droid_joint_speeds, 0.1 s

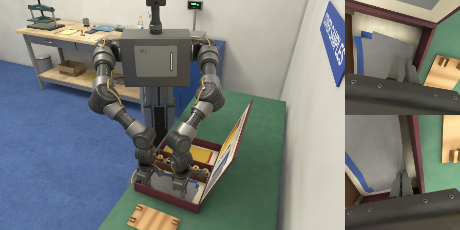R joints 81 -3 -125 66 -54 5 98, 537 -42 829, 0 1 -100, 91 -41 0, 2. L joints 82 0 -124 53 -60 9 34, 611 123 853, 3 8 -100, 91 -42 0, 14. Torso joints 839. Base. Camera 1319 52 1752, -83 2 -56, 2 100 0

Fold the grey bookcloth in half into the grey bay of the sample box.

[0.00, 0.01, 0.00, 0.01, 0.01, 0.00, 0.00, 0.96, 0.03, 0.16, 0.12, 0.41, -0.05, -0.16, 0.16, 0.94, 0.000, 0.000, 0.000, 0.00]
